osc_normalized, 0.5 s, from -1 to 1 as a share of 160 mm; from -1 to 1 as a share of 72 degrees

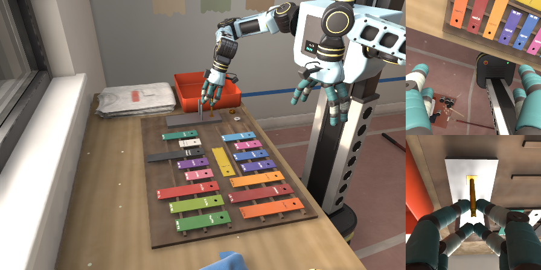R 457 -233 897, 35 -6 -94, 28 96 4, 4, tips 19 -11 131, 19 10 132, -19 7 130, -19 -7 131. L 418 260 1071, 0 0 -100, 0 -100 0, 112, tips 19 66 131, 19 -66 131, -19 -66 131, -19 66 131. Base. Camera 1024 710 1434, -42 -73 -54, -86 50 -1

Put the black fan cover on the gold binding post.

[0.000, 0.000, 0.000, 0.000, 0.000, 0.000, 0.17, 0.000, -0.139, -0.005, 0.000, 0.134, -0.005, 0.000, 0.142, 0.002, 0.000, -0.155, 0.008, 0.000, 0.000, 0.000, 0.000, 0.000, 0.000, -1.00, 0.000, 0.000, 0.000, 0.000, 0.000, 0.000, 0.000, 0.000, 0.000, 0.000, 0.000, 0.000, 0.000, 0.000, 0.000]
